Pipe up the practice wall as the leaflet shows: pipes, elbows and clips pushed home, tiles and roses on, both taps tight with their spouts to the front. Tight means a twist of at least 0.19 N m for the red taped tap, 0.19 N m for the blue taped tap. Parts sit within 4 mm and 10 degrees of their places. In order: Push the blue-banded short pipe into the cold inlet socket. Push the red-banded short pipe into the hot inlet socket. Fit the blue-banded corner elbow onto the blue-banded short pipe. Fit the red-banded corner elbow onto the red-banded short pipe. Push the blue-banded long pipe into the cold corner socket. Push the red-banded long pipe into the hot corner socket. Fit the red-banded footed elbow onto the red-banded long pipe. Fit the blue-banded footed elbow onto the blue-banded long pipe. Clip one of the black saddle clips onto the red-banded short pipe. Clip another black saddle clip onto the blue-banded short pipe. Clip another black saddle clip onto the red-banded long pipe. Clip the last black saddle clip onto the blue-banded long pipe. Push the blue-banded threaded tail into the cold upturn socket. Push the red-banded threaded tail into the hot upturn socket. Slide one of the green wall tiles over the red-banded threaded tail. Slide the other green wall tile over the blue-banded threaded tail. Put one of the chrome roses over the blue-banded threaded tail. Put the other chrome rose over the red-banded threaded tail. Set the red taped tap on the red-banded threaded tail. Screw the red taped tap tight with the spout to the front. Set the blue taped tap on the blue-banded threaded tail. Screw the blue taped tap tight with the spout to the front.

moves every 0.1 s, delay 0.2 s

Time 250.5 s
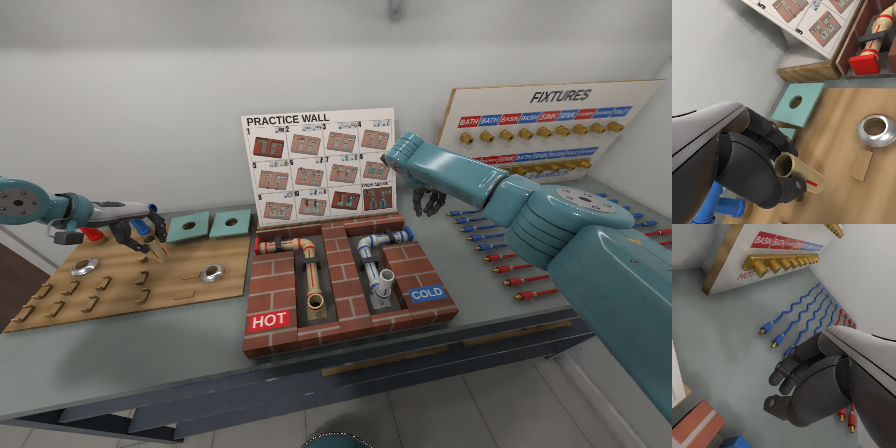C543 R563602372503600499596498528011t516534624i524560625m507560625e573550302 L396597337499600500464500407021t515472624i524436626m506436625e367545246 E500543

L560495481500512499500
L560495481499513500500e504501515
L560496482499513500500e506502520
L560495483500512499500e510505525
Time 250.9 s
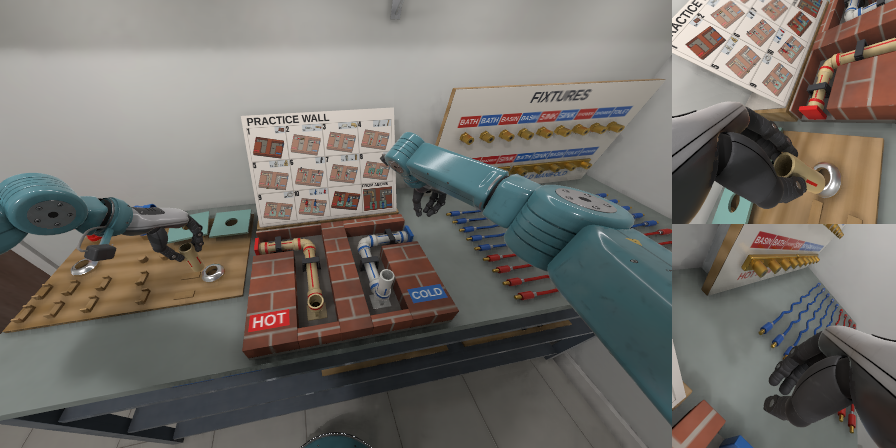C543 R563602372503600499596498528011t516534624i524560625m507560625e573550302 L421595329499600500447500415021t515472624i524436626m506436625e368546248 E500543

L560496482500512499500e513506529
L560495482500512500500
L560495482500512500500t500484496m500507498
L560495482500513499500
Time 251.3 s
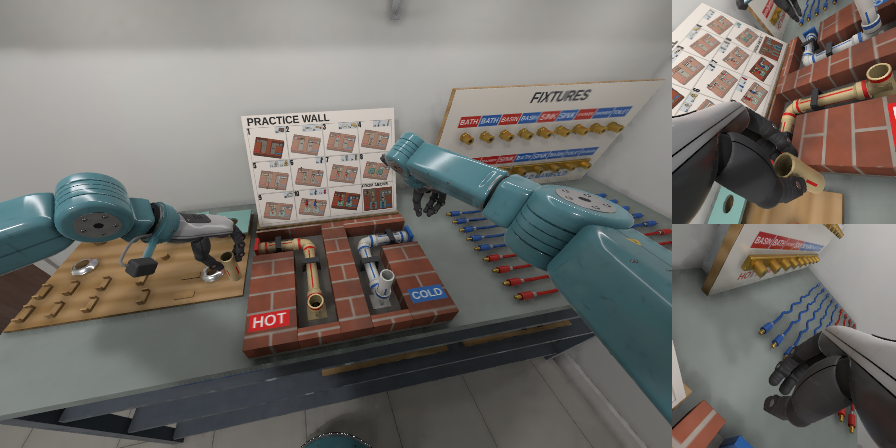C543 R563602372503600499596498528011t516534624i524560625m507560625e573550302 L447593321499600500433499426021t515472624i524436626m506436625e372548259 E500543

L560495481499513499500
L559495482499512500500
L556495483500511500500e538501538
L544496486500509499500
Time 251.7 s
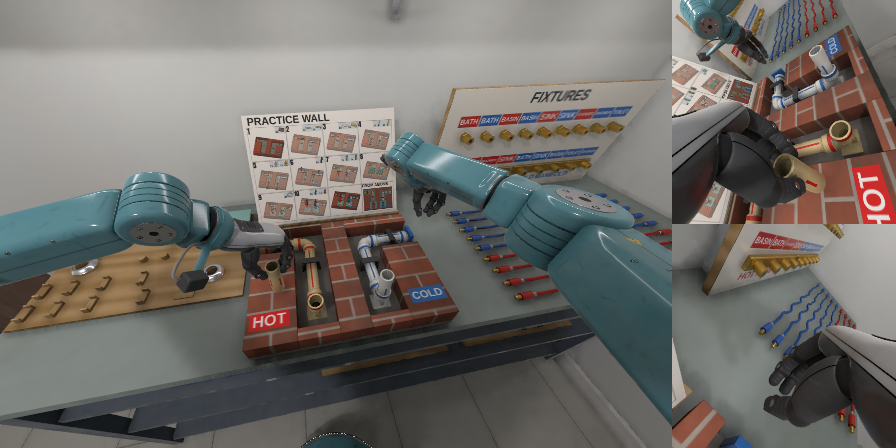C543 R563602372503600499596498528011t516534624i524560625m507560625e573550302 L473591313499600499420499440021t514472624i524437626m506436625e383551275 E500543

L531497490500507499500
L516499495
hold
L500500500
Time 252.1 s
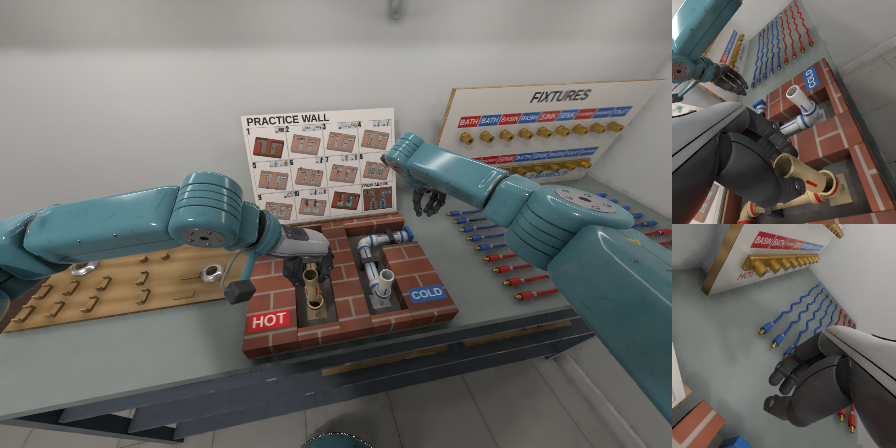C543 R563602372503600499596498528011t516534624i524560625m507560625e573550302 L490589308499600500414499450021t514472624i524437626m506436626e396552288 E500543

hold
L500501500t503483495i498511497m500508497
L499506500t503482494m500509496
L499511500
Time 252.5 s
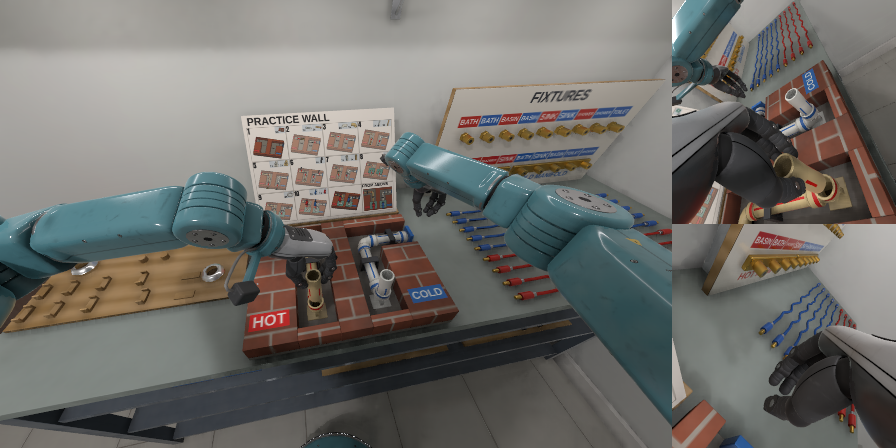C543 R563602372503600499596498528011t516534624i524560625m507560625e573550302 L490589308500600500414500450021t514472624i524437626m506436625e397552289 E500543

L499512500501500500500t502481494
L500511500
L500512500
L500513500
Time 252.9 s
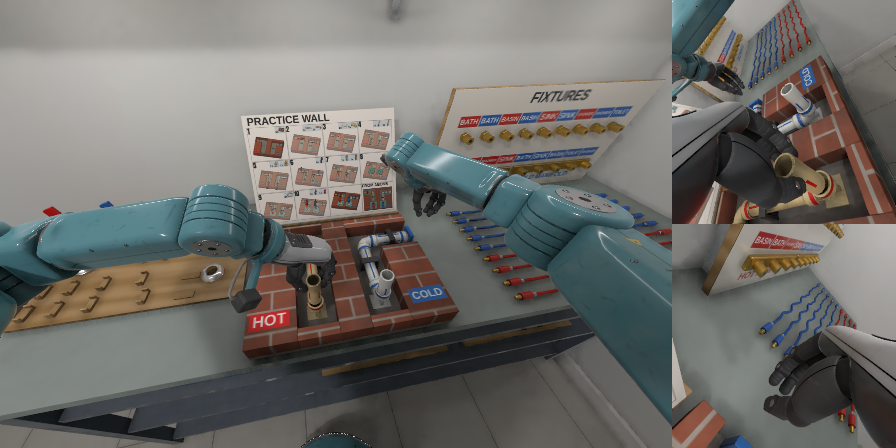C543 R563602372503600499596498528011t516534624i524560625m507560625e573550302 L490594308500600501414500450021t515472624i524437626m506436625e397554288 E500543

L499514500
L500513500
L500508500
L500505500
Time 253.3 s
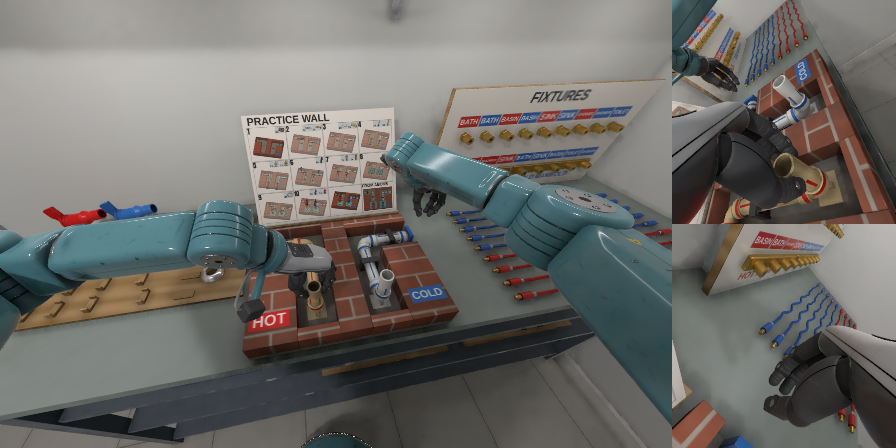C543 R563602372503600499596498528011t516534624i524560625m507560625e573550302 L490599308500600501414500450020t515472624i524437626m506436625e397557287 E500543

L499500500
L499495500m500507498
L500495500
hold
